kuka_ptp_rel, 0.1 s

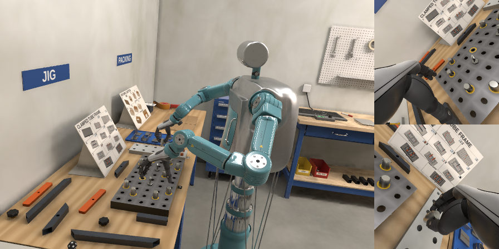R joints 56 57 -81 116 25 -70 80, 453 -259 111, 0 0 -100, 99 -17 0, 17, tips 16 30 124, 24 62 125, 7 62 125. L joints 24 56 -26 113 51 -65 16, 462 300 168, 0 0 -100, -94 34 0, 96, tips 15 12 123, 21 -106 124, 4 -106 125. Torso joints 430. Base. Camera 442 1331 733, -8 -95 -30, -99 5 10

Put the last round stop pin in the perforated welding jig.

R: PTP_REL {A1 0.78, A2 -4.25, A3 0.18, A4 -1.26, A5 0.04, A6 -3.07, A7 0.62}
R: GRIP(2.0)
L: PTP_REL {A1 -0.01, A2 -0.04, A3 -0.03, A4 -0.11, A5 -0.01, A6 0.06, A7 -0.06}
